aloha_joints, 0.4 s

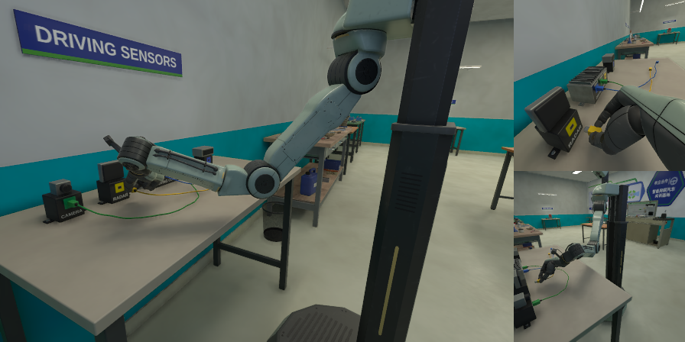R joints -51 36 75 -54 -99 127, 649 392 63, 65 16 -74, 24 -97 0, 3, tips 22 40 149, 21 70 150, 8 54 75, -13 52 68. Torso joints 547. Base. Camera -163 783 351, 58 -77 -26, -80 -60 3
[-0.896, 0.627, 1.306, -0.948, -1.727, 2.221, 0.02, 0.022, 0.040, 0.149, 0.021, 0.070, 0.150, 0.008, 0.054, 0.075, -0.013, 0.052, 0.068, 0.547, 0.000, 0.000, 0.000]

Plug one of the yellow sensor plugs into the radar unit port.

[-0.890, 0.706, 1.156, -0.953, -1.739, 2.308, 0.00, 0.024, 0.051, 0.146, 0.022, 0.059, 0.146, 0.008, 0.054, 0.075, -0.013, 0.052, 0.067, 0.547, 0.000, 0.000, 0.000]
